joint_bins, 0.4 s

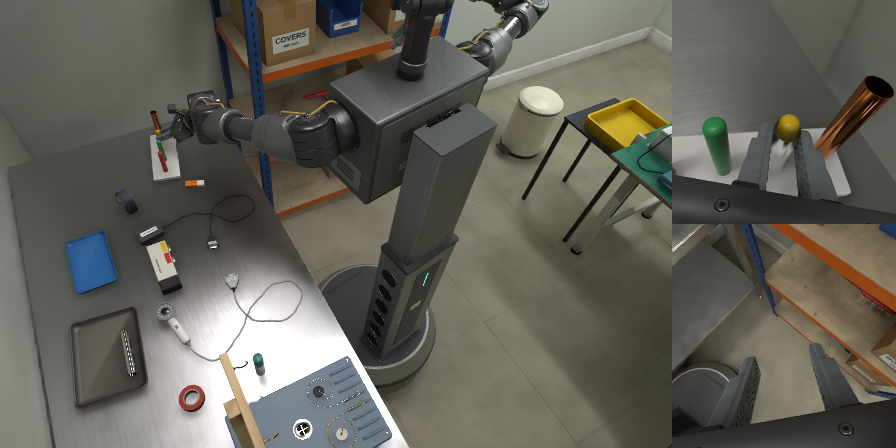R joints 82 79 -64 129 -71 2 98, 466 -371 329, 45 35 -82, 69 -73 6, 46. L joints 68 20 -96 43 -39 -60 -32, 752 417 83, 53 67 -52, 79 -62 0, 21. Torso joints 815. Base. Camera -577 733 1244, 46 -40 -80, -61 -79 5

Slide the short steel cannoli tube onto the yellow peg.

128 128 128 128 128 128 128 107 128 129 129 131 126 126 129 90 128 128 128 128
